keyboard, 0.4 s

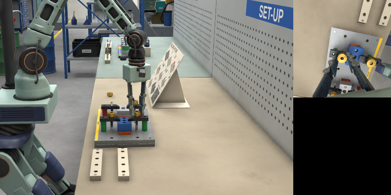R -34 509 1507, 0 100 -1, -86 0 -52, 31. Base. Camera 630, 0 29 96, 100 -1 0

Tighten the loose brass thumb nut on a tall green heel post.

> f1 e48 x6
